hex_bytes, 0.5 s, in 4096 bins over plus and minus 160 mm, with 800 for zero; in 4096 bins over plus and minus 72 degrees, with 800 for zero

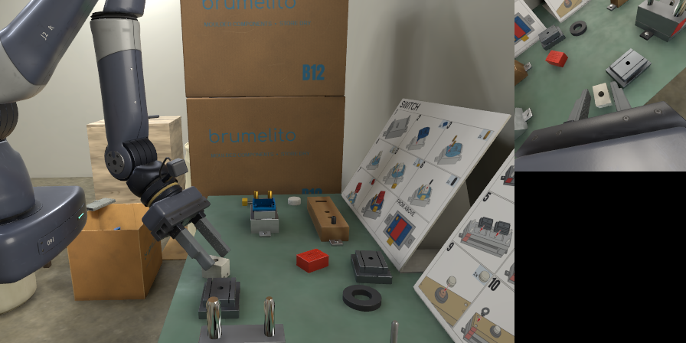R -75 289 578, 66 68 -32, -44 0 -90, 40. Base. Camera 329, 0 25 97, 100 1 0

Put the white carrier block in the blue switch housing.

7EF80280B800800800FB9800800800
